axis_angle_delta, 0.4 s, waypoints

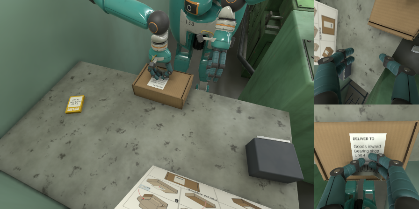R 434 -105 887, 2 0 -100, -3 -100 0, 7, tips 0 -12 144, 12 12 145, -12 12 145. L 453 98 969, 48 -3 -88, -86 -22 -46, 59, tips 0 39 145, 12 -37 147, -12 -37 147. Base. Camera 909 68 1378, -53 -23 -81, -32 94 -5

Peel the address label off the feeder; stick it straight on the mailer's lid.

right position: -0.5 0.0 -0.8; rotation: 0.15 0.99 0.07 1.4; gripper: 1.2; thumb: 0.0 -0.3 0.1; index: 0.0 0.3 0.1; middle: 0.0 0.2 0.1
left position: 0.0 0.0 -0.2; rotation: 0.16 0.99 -0.01 0.1; gripper: 6.0; thumb: 0.0 0.0 0.0; index: 0.0 0.0 0.0; middle: 0.0 0.0 0.0
base: 0.0 0.0 0.0
